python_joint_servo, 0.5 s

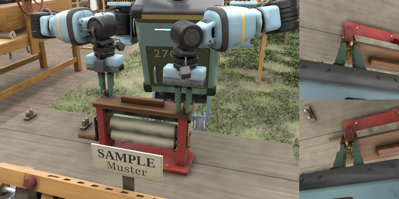R joints 122 45 -88 113 96 -94 -104, 457 -194 216, 1 0 -100, 13 99 0, 16. L joints 131 18 -104 83 -74 83 55, 544 65 215, 0 -1 -100, -13 -99 1, 16. Torso joints 417. Base. Camera 1338 129 581, -90 -18 -39, -19 98 -1
right.servo_j([2.133, 0.785, -1.545, 1.973, 1.682, -1.641, -1.818])
right.gripper.move(0.016)
left.servo_j([2.290, 0.310, -1.808, 1.446, -1.288, 1.448, 0.957])
left.gripper.move(0.016)
torso.move(0.417)
base.move(0.000, 0.000, 0.000)

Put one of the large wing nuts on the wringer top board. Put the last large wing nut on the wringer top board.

right.servo_j([2.131, 0.790, -1.545, 1.981, 1.673, -1.634, -1.816])
right.gripper.move(0.056)
left.servo_j([2.290, 0.310, -1.809, 1.447, -1.289, 1.448, 0.957])
left.gripper.move(0.056)
